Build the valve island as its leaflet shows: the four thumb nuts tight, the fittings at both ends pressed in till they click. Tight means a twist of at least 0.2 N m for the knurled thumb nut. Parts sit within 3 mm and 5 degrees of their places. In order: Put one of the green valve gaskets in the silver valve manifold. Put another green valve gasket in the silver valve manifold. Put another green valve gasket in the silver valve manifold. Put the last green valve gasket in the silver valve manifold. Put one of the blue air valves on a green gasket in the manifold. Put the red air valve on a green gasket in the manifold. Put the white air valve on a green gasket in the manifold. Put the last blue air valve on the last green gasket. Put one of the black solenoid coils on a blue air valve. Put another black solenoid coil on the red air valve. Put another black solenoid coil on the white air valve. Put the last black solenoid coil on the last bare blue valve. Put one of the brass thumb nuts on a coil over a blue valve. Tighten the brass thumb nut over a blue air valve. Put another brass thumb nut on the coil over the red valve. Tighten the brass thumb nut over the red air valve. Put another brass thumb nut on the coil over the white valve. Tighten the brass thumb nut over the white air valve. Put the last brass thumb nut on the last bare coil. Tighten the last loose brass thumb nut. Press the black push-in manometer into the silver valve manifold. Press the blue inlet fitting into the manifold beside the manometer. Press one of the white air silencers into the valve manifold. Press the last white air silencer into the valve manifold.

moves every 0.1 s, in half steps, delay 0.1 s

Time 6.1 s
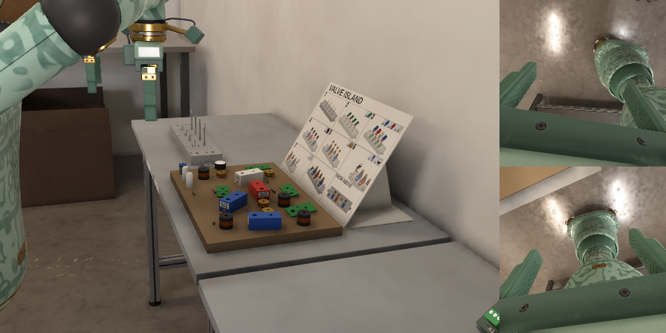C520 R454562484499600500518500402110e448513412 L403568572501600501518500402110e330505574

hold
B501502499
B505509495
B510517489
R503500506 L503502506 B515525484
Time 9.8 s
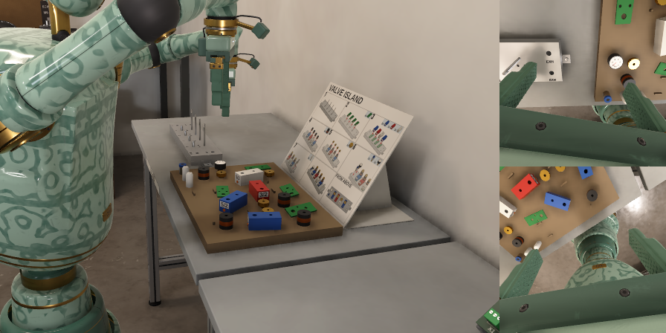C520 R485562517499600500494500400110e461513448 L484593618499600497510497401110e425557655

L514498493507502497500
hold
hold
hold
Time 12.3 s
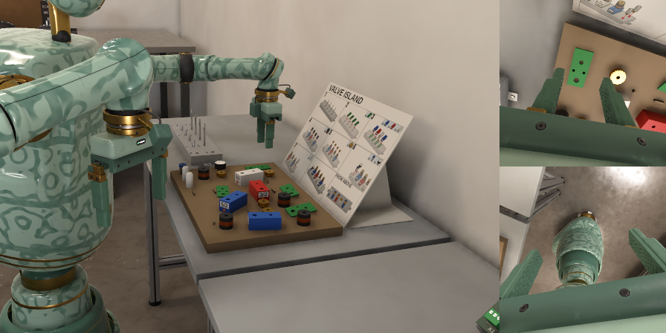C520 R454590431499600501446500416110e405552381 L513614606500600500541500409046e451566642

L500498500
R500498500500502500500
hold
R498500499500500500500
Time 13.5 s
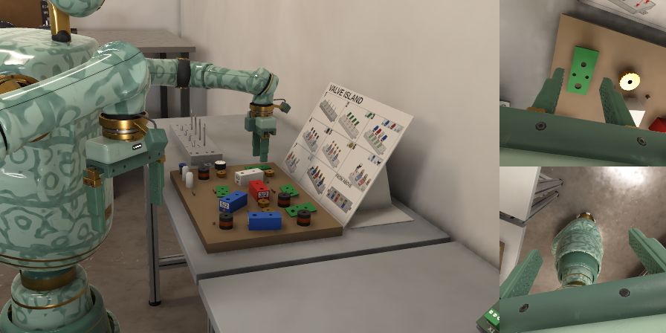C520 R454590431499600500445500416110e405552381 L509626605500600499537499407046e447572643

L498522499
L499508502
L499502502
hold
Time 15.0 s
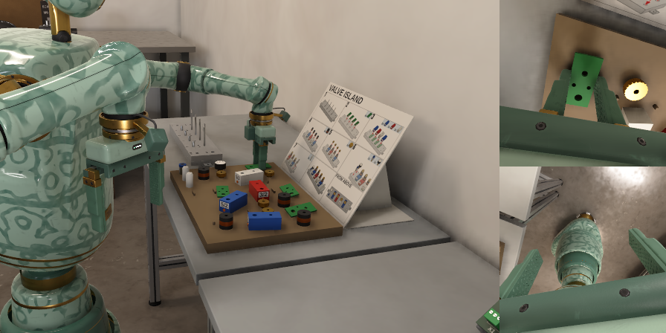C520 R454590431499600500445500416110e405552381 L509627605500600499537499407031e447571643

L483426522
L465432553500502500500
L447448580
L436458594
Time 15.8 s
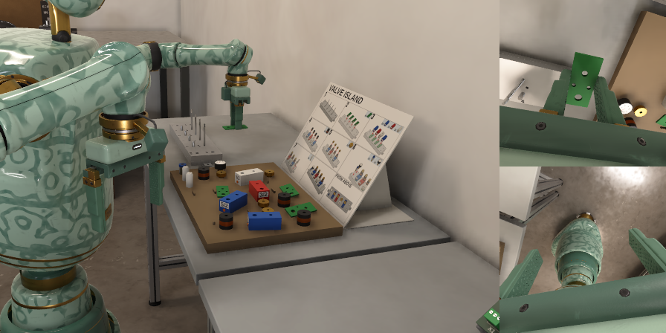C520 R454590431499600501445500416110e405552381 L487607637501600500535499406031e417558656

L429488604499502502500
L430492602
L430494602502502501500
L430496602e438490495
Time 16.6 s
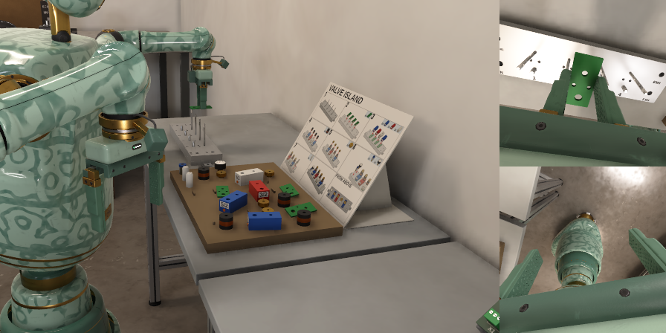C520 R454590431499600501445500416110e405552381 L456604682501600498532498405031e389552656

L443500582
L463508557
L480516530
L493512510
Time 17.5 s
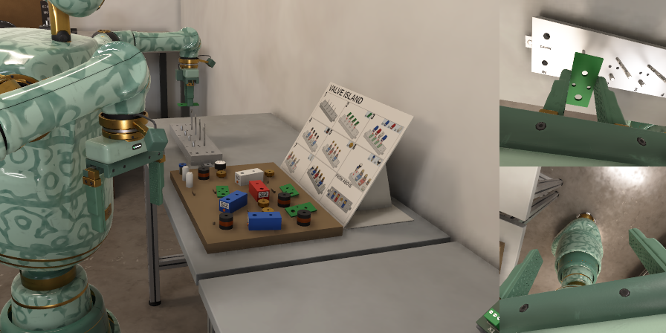C520 R454590431499600500445500416110e405552381 L447606695500600499532499405031e387552655

hold
hold
hold
L498504499
L498508499
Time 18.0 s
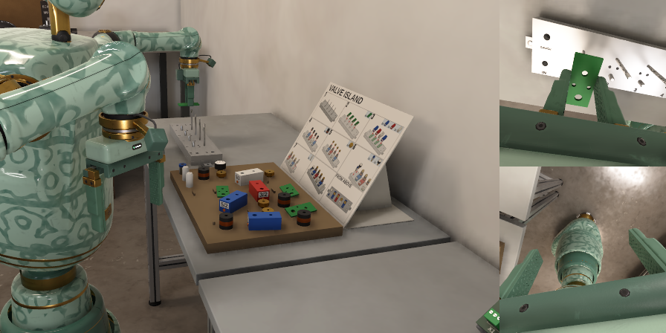C520 R454590431499600500445500416110e405552381 L447606695500600499532499405031e388552655

L498510499499500497500
L498510499
L498510499
L498510499e496512499
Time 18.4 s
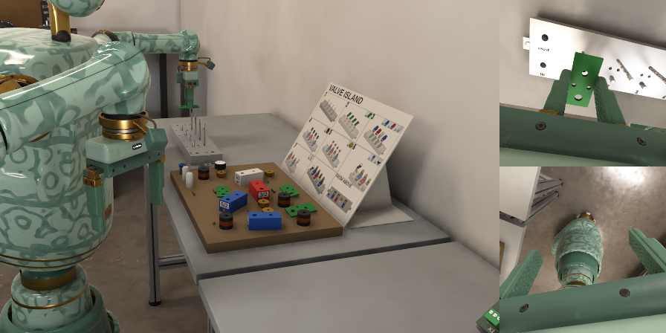C520 R454590431499600500445500416110e405552381 L447609695501600499532499405031e387552655

L498510499e496512499
L498510499e498502499
L500508500
L500502500
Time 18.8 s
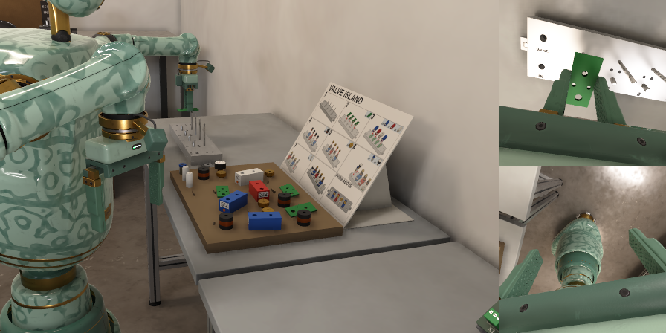C520 R454590431499600500445500416110e405552381 L447611695501600499532499405031e386554655

hold
hold
L500516500
L500534500
L500552500
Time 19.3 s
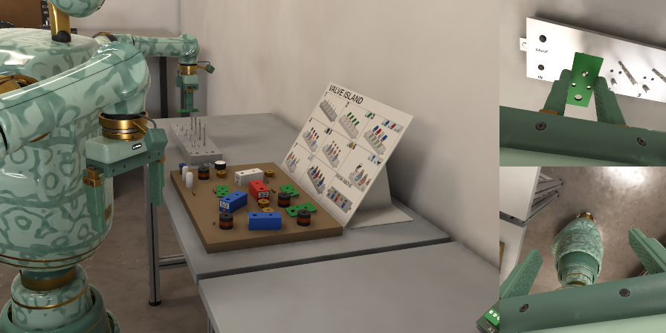C520 R454590431499600500445500416110e405552381 L447614695501600499532499405031e387554655

L500562500
L500550500
L500536500
L500526500
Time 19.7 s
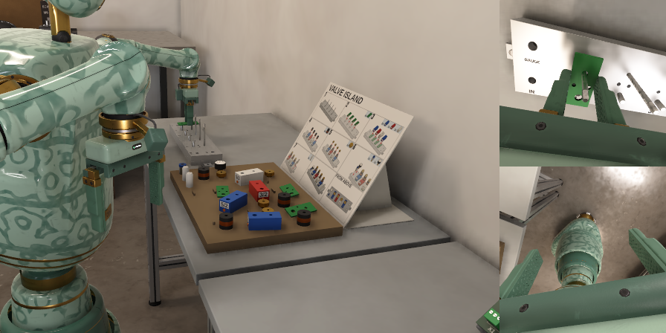C520 R454590431499600500445500416110e405552381 L447625695501600499532499405031e388556656

L500520500
L500510500e498506499
Le496510499
hold
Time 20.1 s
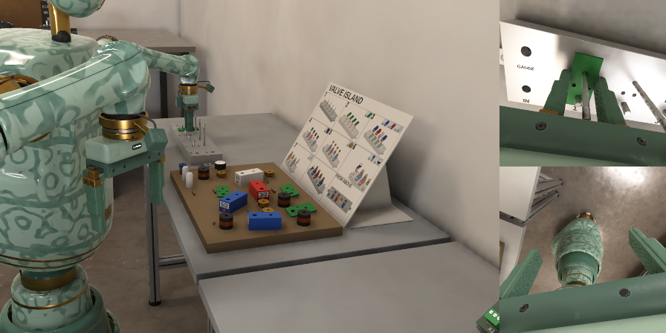C520 R454590431499600500445500416110e405551381 L447629695501600499532499405031e388557656

hold
L500500500500500500512
hold
hold
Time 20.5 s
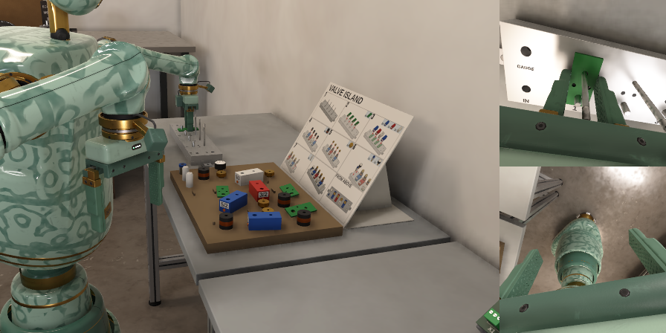C520 R454590431499600500445500416110e405551381 L447629695501600499532499405043e388557656

hold
L498498499
L498486499
L500466500
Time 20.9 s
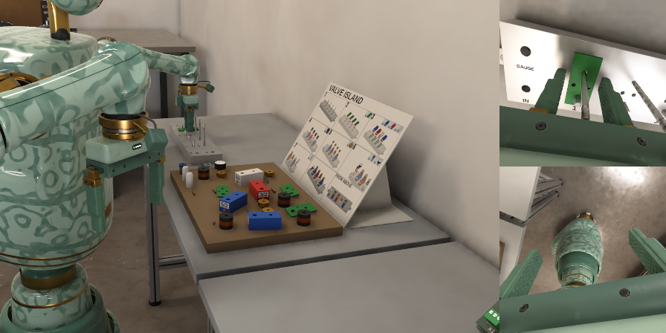C520 R454590431499600500445500416110e405551381 L447628695501600499532499405043e388557656

L500434500
L502410497
L508412484500498500500
L520430463500498500503
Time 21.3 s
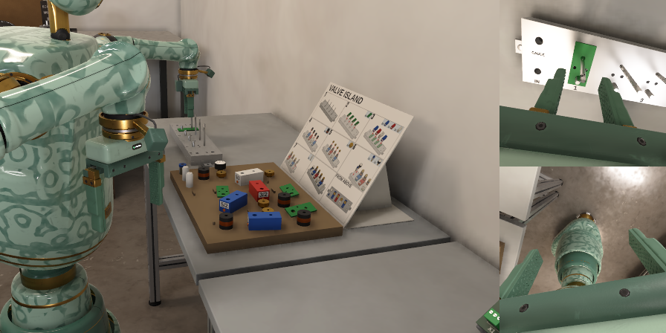C520 R454590431499600500445500416110e405551381 L447613694502600499532499405043e386555655

L536460430
L549486403499498502500e507494500
L557498389e519500503
L560500387e530498505
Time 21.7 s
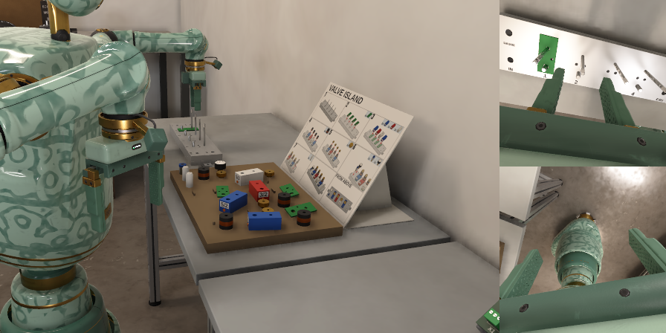C520 R454590431499600500445500416110e405552381 L458606675501600500533500406046e388552655

L558500387497498501500e541500508
L558500387e549506509
L559500385498498499500e562512507
L560502384
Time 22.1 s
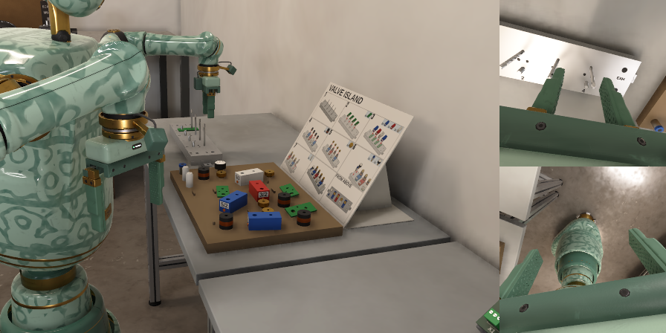C520 R454590431499600500445500416110e405551381 L471606650501600500535499406046e398552657

L559504385497498501500
L559504388
L558506390500498500500
L558508387
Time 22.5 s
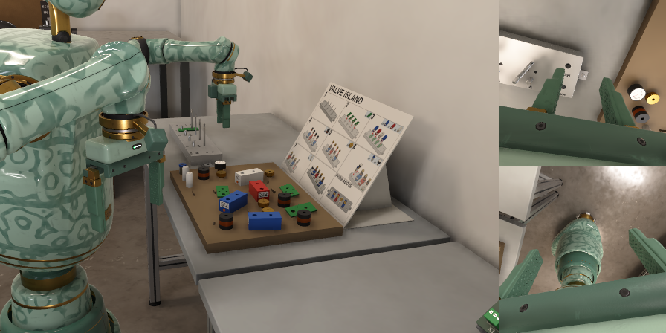C520 R454590431499600500445500416110e405552381 L484607626500600499536499407046e419559656

L558510387498498499500e604530470
L558512390498498499500e602520462
L558512390500498500500e605520450
L558512390500498500500
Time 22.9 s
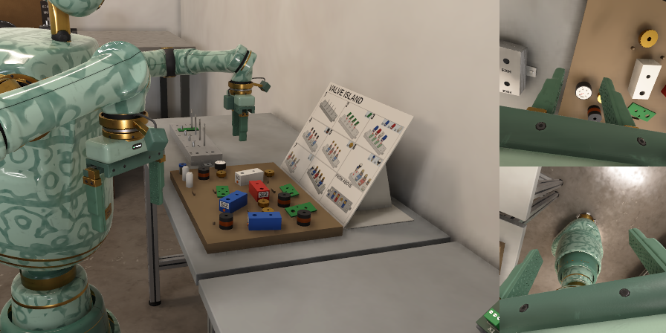C520 R454590431499600500445500416110e405551381 L495609604500600499537499407046e436563650

L558512390498498499500
L557512392499498497500
L557512392499498497500
L558512390
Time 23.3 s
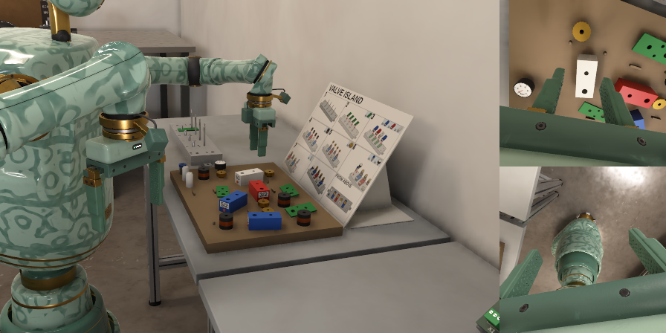C520 R454590431499600500445500416110e405551381 L510612576500600500539500408046e463567630

L558512390498498499500
L560512391
L560512391499498497500e552512388
L560510391499498497500e543512380
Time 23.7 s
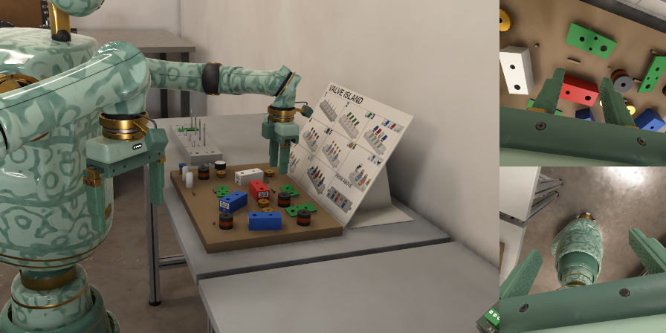C520 R454590431499600500445500416110e405551381 L523615552499600499540500408046e477569607

L556510398499498497500
L549510410499498497500
L537508436
L523504462
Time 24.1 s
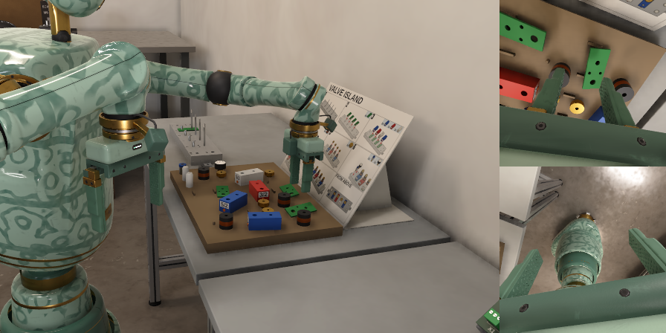C520 R454590430499600500445500416110e405551381 L534617532499600500541500409046e482569582

L513500484
hold
hold
hold
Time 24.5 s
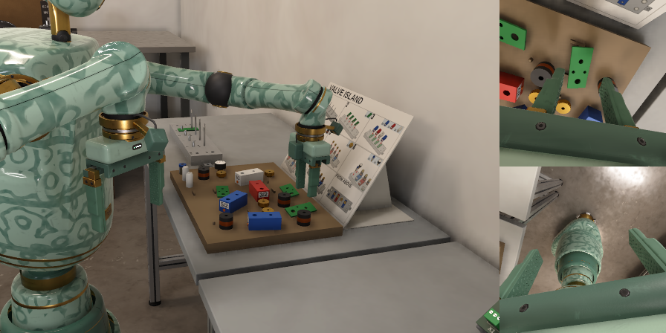C520 R454590431499600500445500416110e405551381 L535617530500600499541499409046e482569579

L499500502
hold
L500500500503516499540
L498502496508546503500
L497504493512568508500
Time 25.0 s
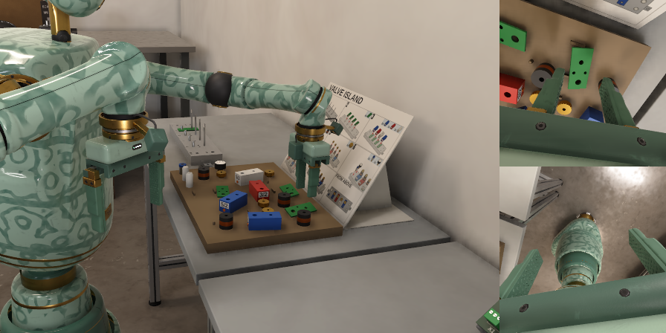C520 R454590431499600500445500416110e405551381 L535618530500600501532501405063e482569577

L497506491513580509500
L497504491514584512500
L497504493513584513500
L497504493511584517500
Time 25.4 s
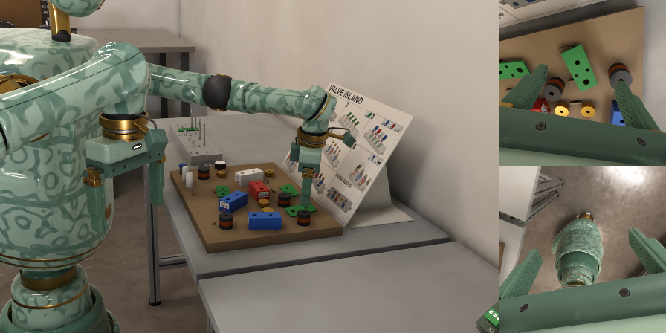C520 R454590431499600500445500416110e405551381 L535619528495599512472510405086e481569566

L498508496511584519500
L497508498511578519500
L496510502508570520500
L497520508505548515500
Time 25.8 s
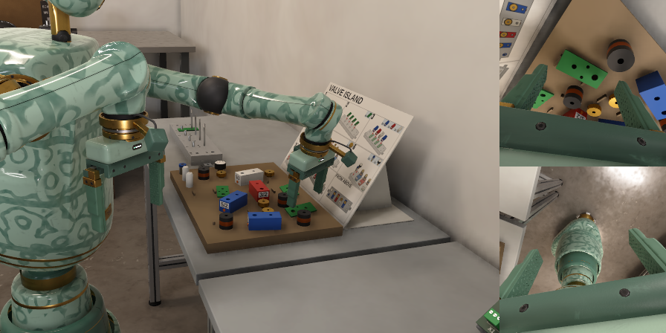C520 R454590431499600500445500416110e405551381 L534621528492597524421508440086e478568554

L497536512501522506500
L497538512
L496528509
L497516505501500498460
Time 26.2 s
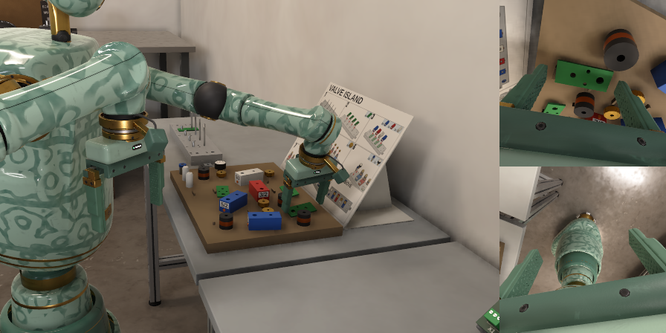C520 R454590431499600500445500416110e405552381 L533628530491596526412504453086e478572556

L499506502501500498460
L500500500500500500460
L500500500500500500490
L500500500500500500490
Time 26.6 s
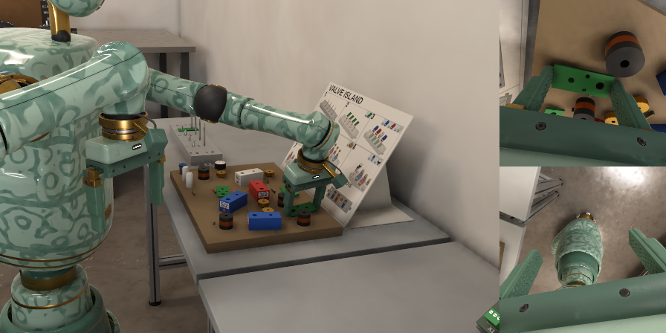C520 R454590431499600500445500416110e405551381 L533630530491596527412505453071e478573556

L497498501500500500490
hold
L499500502
hold
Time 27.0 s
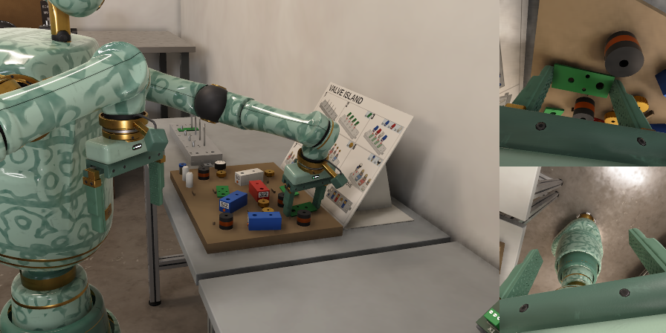C520 R454590431499600500445500416110e405552381 L533630530492596527412505453071e478573557

hold
hold
L500484500
L499466502
L491444513
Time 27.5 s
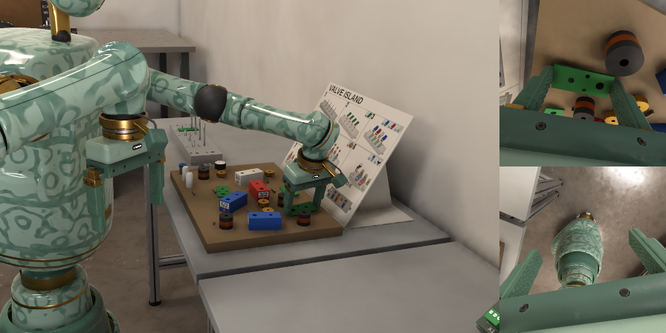C520 R454590431499600500445500416110e405551381 L533627530492596527412505453071e479572558

L481434533497500501500
L468450563e519482620
L453474589496502502500e510480648
R499498502 L439488603495502504500e492490653
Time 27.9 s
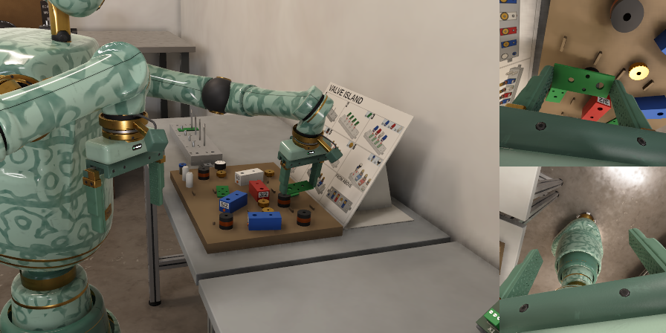C520 R454590431499600501445500416110e405552381 L528616540494597525411506454071e482569583

L435488610493502503500
L436488611495504504500
L437488614495504504500
L438488612493502503500
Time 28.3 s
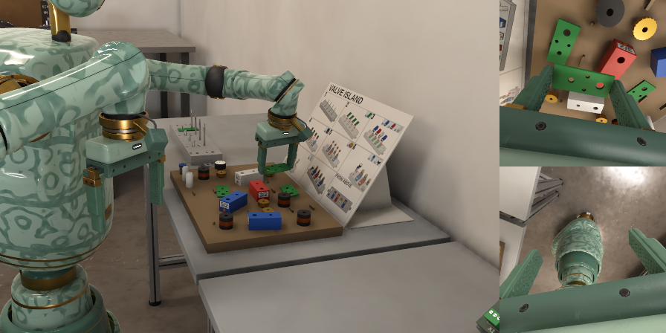C520 R454590431499600501445500416110e405552381 L515613563495598521410504457071e474568614

L436488611493502503500e429502611
L436488611494504501500
L439488611494504501500
L439488611494502501500
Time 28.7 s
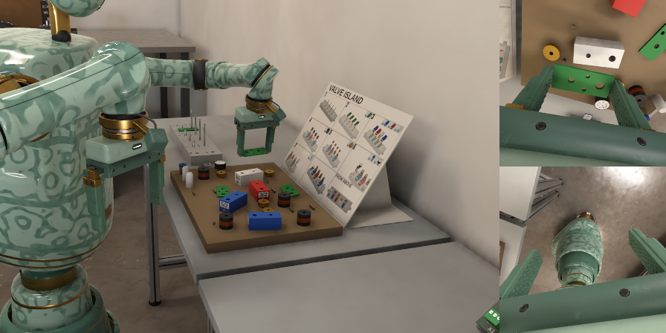C520 R454590431499600501445500416110e405552381 L503611585496599516409503459071e461568632

L437488610494502501500
L437488610496504499500
L438486612496504499500
L440488613494502501500
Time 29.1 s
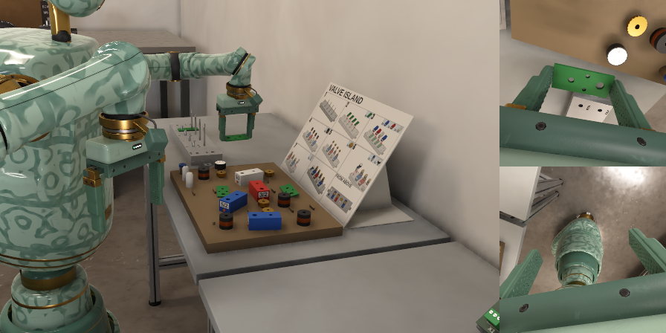C520 R454590431499600501445500416110e405552381 L488608612497599512408502461071e431563652

L439490611494504501500
L440490609494504498500
L440492609495502497500
L441494612495502497500
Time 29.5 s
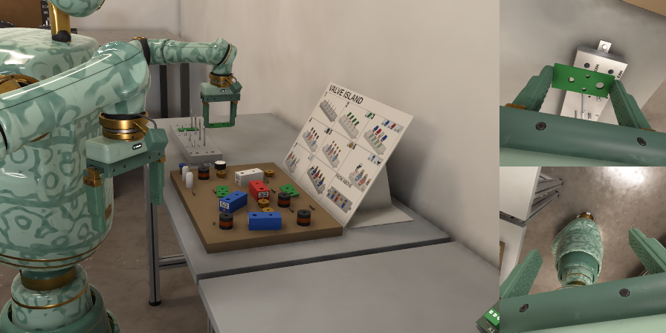C520 R454590431499600501445500416110e405552381 L476606633498600507407500464071e411555657

L441496612496504499500
L441498612496504499500
L440500609495504497500
L443500604497504498500e452498490
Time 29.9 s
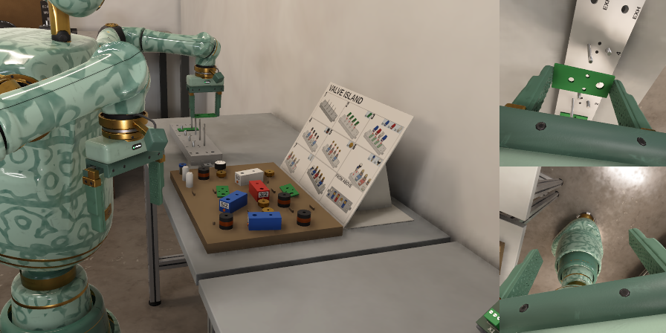C520 R454590431499600501445500416110e405552381 L461606661500600503406501466071e388546655

L449500596497504498500e468508493
L463510567
L479518536500502500500
L493514514
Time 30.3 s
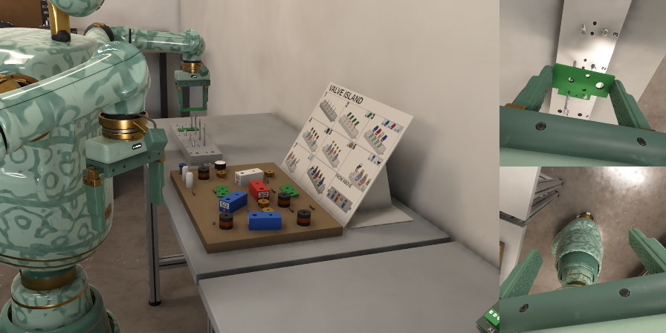C520 R454590431499600500445500416110e405552381 L451607678502600500405501468071e383547654

hold
hold
L501504498
L501508498
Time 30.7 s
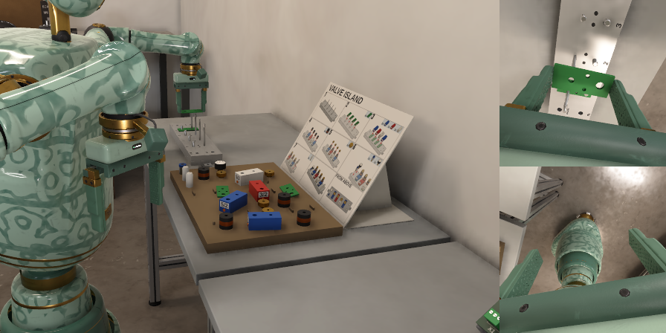C520 R454590431499600500445500416110e405551381 L451609679501600500405501468071e383548654

L500510500
L500512500
hold
hold
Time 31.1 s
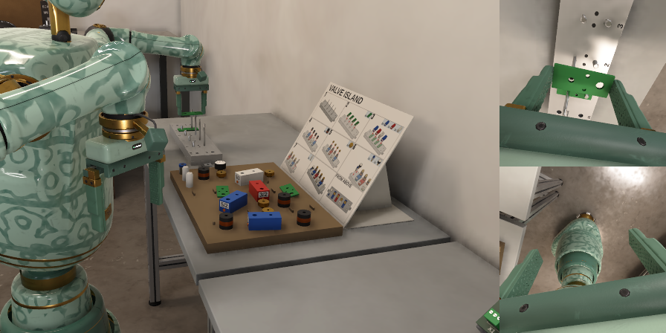C520 R454590431499600500445500416110e405551381 L451611679501600500405501468071e383548654

hold
L500516500
L500536500
L500552500
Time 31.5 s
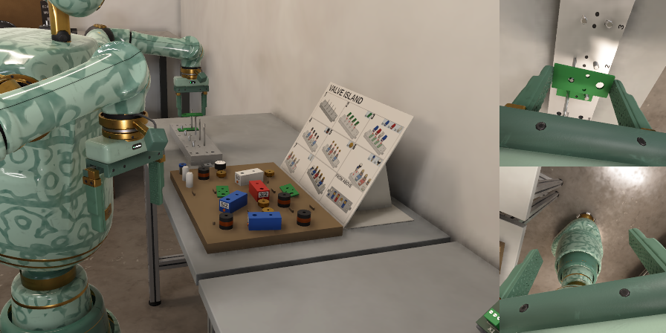C520 R454590431499600500445500416110e405551381 L451614679501600500405501468071e384549654

L500560500501498498500
L500550500
L500536500e503514502
L500526500
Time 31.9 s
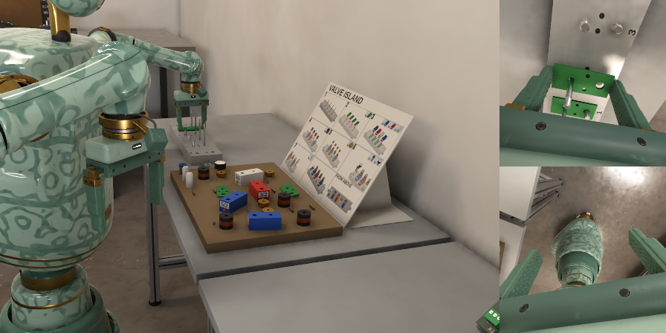C520 R454590431499600500445500416110e405551381 L451625679502600500405502467071e385551655

L500520500
L498512499
hold
hold
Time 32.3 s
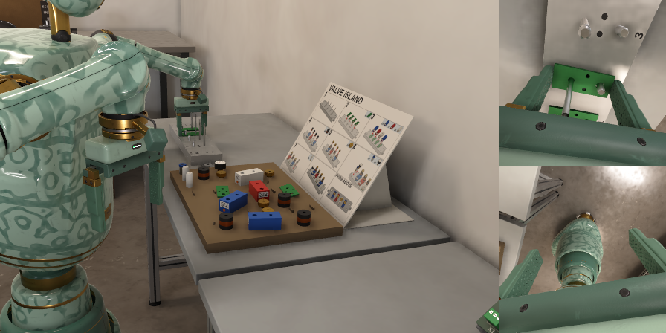C520 R454590431499600500445500416110e405551381 L451629679501600500405501468071e386552655

hold
L500500500500500500500
hold
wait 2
L500500500500500500511
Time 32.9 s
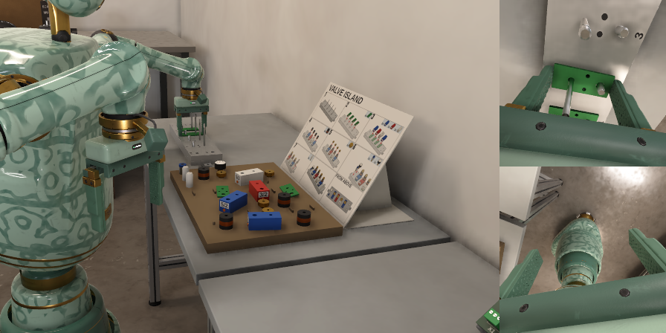C520 R454590431499600500445500416110e405551381 L451629679501600500405501468071e386552655

hold
hold
hold
L499494502
L499482502
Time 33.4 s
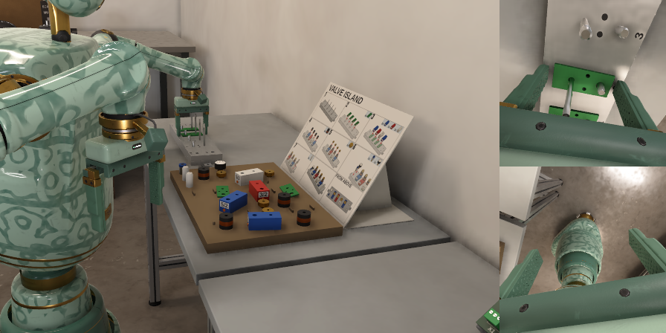C520 R454590431499600500445500416110e405551381 L451628679501600500405501468082e386552655

L500462500
L500432500
L502412494
L504414479498502499500
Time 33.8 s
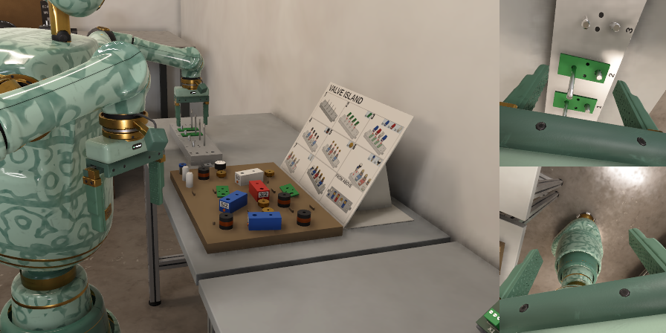C520 R454590431499600500445500416110e405551381 L451615679502600501405502468082e384549654

L511432457498502499463e495486497
L521464425499504502500e498494499
L528490399499506502500e511496502
L533498385500506500500e521496504
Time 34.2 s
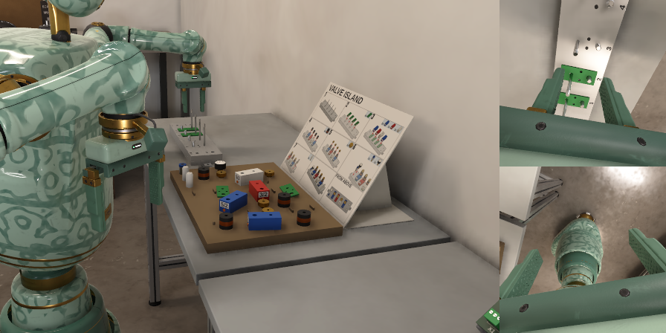C520 R454590431499600500445500416110e405551381 L456606664502600500404502471045e384546654

L533500381500506500500e531500508
L532502379497506501500e541502510
L532502379497506501500e554510512
L532506379499506502500e571522513
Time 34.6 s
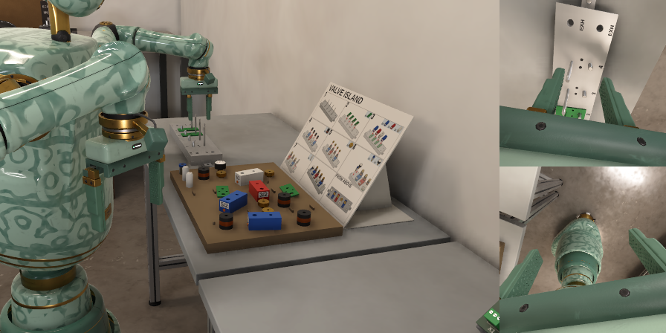C520 R454590431499600500445500416110e405551381 L463606638501600501403502475045e393547656

L533508381497506501500e584530510
L533512381498506499500e597544506
L532516382498506499500
L532518382497506501500
